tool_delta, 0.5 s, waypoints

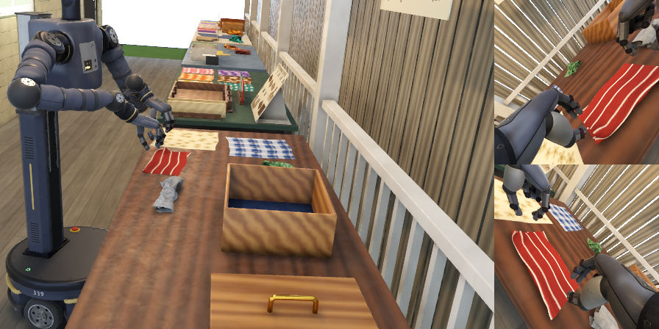R -305 585 1801, 18 98 6, 88 -19 44, 23, tips 15 28 125, 24 66 125, 6 66 125, -10 41 66, -22 39 60. L -299 585 2022, 20 98 -4, -93 20 32, 23, tips 15 -28 124, 24 -66 125, 6 -66 125, -10 -41 66, -22 -39 60. Base. Camera 686, 3 33 94, 100 -8 0

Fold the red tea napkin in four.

R501527474520509446499t500500500m500500500r500500500l501500499 L489443480479509554499t500500500i500500500m500500500r500500500l500500500 B500500500
